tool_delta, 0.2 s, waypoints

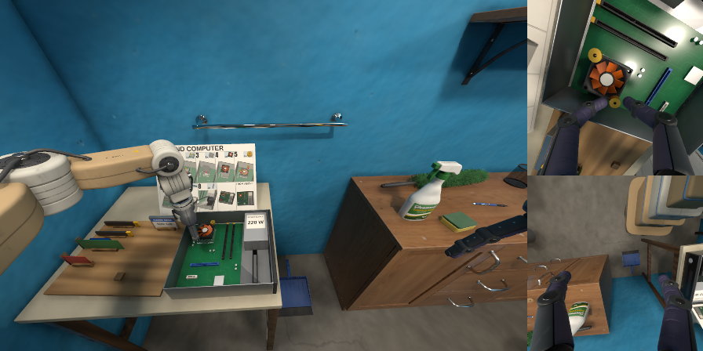R 393 278 148, 0 100 0, -99 0 11, 126, tips 0 -74 146, 0 74 147. L -238 529 364, 0 100 0, 50 0 -87, 22, tips 0 19 146, 0 -19 147. Base. Camera 1387, 0 61 80, 100 0 0

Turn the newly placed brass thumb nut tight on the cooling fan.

R500500500500500500500i500500500 L500499500500500496489t500495500i500506500
